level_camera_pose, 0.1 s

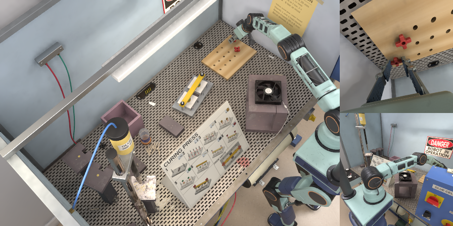R 205 1704 1474, -29 88 37, -79 0 -61, 37. Base. Camera 1746, -8 86 51, 100 9 0
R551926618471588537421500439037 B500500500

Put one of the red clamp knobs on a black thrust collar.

R551924618471588537421500439027
